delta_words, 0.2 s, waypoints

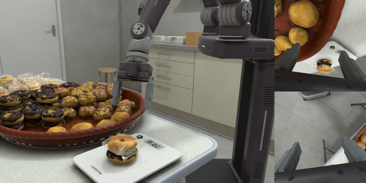R 52 30 1218, 0 100 0, -7 0 -100, 94. L -20 224 686, -14 90 -42, 95 0 -33, 91. Camera 318, 0 26 96, 100 0 0

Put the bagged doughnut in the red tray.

R right 0 L right 14 up 3 near 53 ccw 4
